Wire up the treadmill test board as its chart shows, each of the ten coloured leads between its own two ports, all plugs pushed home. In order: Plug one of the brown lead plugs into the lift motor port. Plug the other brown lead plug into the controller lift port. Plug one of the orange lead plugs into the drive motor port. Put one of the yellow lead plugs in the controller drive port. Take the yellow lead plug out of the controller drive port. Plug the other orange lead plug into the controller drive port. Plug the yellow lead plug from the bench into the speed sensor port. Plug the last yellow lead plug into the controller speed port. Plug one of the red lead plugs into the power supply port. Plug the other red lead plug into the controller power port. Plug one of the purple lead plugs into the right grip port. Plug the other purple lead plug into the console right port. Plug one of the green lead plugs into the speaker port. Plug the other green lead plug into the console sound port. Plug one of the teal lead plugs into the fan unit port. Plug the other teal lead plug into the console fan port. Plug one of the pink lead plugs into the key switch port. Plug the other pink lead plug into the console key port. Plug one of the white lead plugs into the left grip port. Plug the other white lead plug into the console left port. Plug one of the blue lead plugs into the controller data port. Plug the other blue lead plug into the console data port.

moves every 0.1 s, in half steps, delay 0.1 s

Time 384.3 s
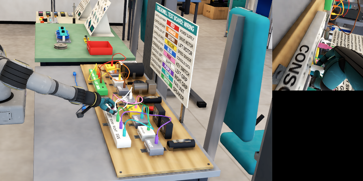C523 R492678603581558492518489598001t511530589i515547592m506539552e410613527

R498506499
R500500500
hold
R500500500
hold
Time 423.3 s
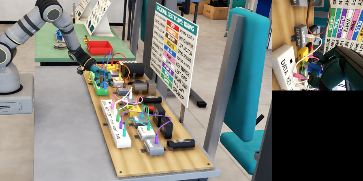C523 R478663634525565428596491525003t516527591i515547592m506538553e420574612

R533548481t502522485i505481484
R519538488
R508526495t501519489i504484488
R502514497t501514492i503487491m500501499
Rt500510495i502490494
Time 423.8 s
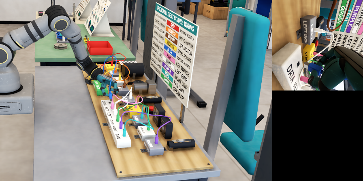C523 R484672630520562424598491518003t516527591i515547592m506538553e426583614

R500502500
hold
hold
hold
hold
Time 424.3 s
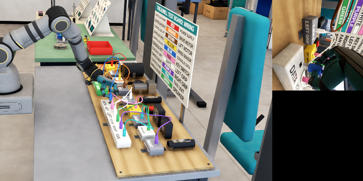C523 R484673630520562424598491518003t515527591i517547592m505539552e426584614

hold
R500502500501494503500
R497504501500490504500
R497508501498490503500
R497510501498492503500
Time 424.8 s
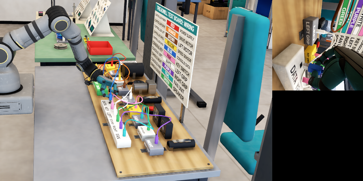C523 R484673631521563425598491520003t515527590i517547592m505539552e426583614

R499512502
R500512500
Rt503510495m500499501
hold
Rt503513494i501488491
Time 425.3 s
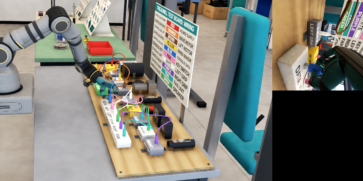C523 R484676631523562425597493524003t515527590i517547592m505538552e427584614

Rt503515493i501486490
Rt503517491i502484488
Rt504519489i504483487
Rt504521488i504481485
Rt504522487i504481484
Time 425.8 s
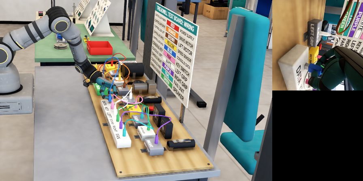C523 R483676631523562425597493524003t515526590i516547592m506538553e427584614

Ri505481484
hold
hold
R503506499
R503512499
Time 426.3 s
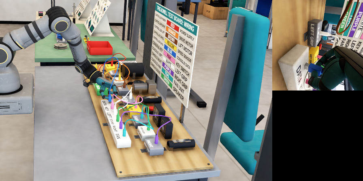C523 R483676631523562425597494524003t515526591i516547592m506538553e427584614

R503518499
R503522499
R500522500
R500524500
Re508516498
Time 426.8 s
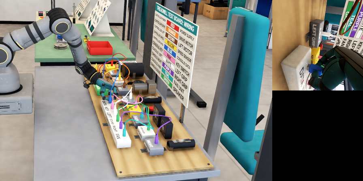C523 R484677631523562425597493524003t514527590i515547592m506538553e428586615

R500512500
R501502498t505522486i505480484
R501498498
hold
R501498498
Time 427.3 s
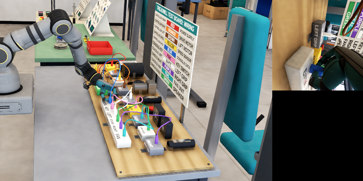C523 R484679631523562425597493524003t513527591i515547592m506538553e428587615

Rt504521487i505481485
Rt503517490i503484488m500501499
Rt503513493i503488492
Rt503514493i503487491
R501498498t502508496i502492495
R501494498t500501500i500499500m500499501
Rt500499500i500501500
Rt499498500i499502500
R502496501t500498500i500503500
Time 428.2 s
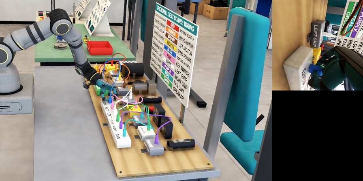C523 R484678631523562425597493524005t514525591i516548593m506538552e428586614

R498494506t500498500i500503500
R497486517t500493500i499509499m500499503
R491474530i499509499m500499506
R487460544t500497499m500499506
R481448552t500501500m500500505
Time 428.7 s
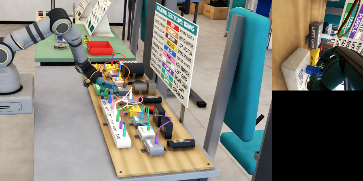C523 R483676633523562425597494524015t513519591i515556592m506537555e427585615

R478434554m500500504
R472416548t501501500
R458406540503500502500m500500502
R437408533511500505500e451434481
R412422532521500508500
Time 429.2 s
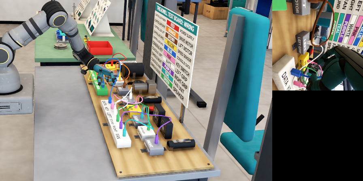C523 R478662644523563426597493525015t514519591i515559592m506536562e421578617

R391442535530498512500
R381454543535498515500
R383460554539500517500
R389460553539500517500
R388464536537500516500
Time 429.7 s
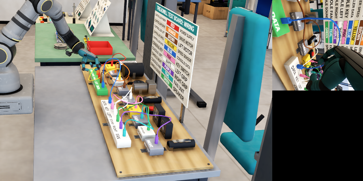C523 R456650653519578440597496525015t514520591i515559592m506536562e408564612

R394470511529500514500
R410480493522502509500
R437488487513502506500
R467496489
hold
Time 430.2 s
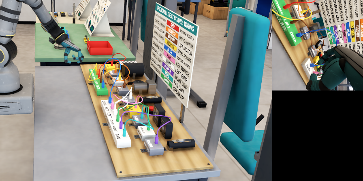C523 R436644657512590457597499525015t514520591i515559592m506536562e387554608

hold
hold
hold
hold
hold
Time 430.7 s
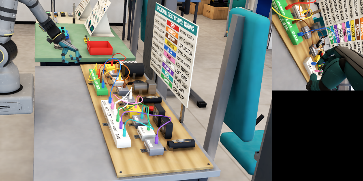C523 R434644656511590458597499525015t514520591i515559592m506536562e384553608

hold
hold
hold
hold
hold
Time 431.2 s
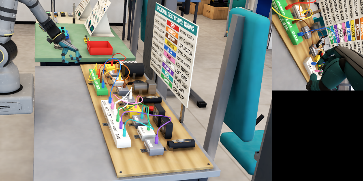C523 R434644656511590458597500524015t514520591i515559592m506536562e384553608

done
